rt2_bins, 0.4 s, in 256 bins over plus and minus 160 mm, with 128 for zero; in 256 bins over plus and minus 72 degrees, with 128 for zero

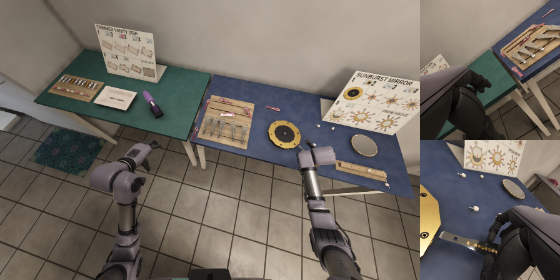R 452 -561 29, 4 5 -100, 30 -95 -3, 11, tips 14 28 109, 22 62 109, 5 45 63, -12 43 56, -28 40 51. L 409 260 171, 13 -4 -99, -96 26 -14, 96, tips 15 12 123, 26 -105 124, 5 -106 125, -16 -106 122, -40 -102 103. Base. Head 0 66. Camera 220 0 786, 41 0 -91, 0 -100 0

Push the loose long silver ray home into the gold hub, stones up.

0 130 129 109 131 125 131 255 128 128 128 128 128 128 128 128 128 128 128 128 128 128 128 128 128 128 128 128 128 0 128 128 128 128 128 128 128 128 128 128 128 128 128 128 128 128 128 128 128 128
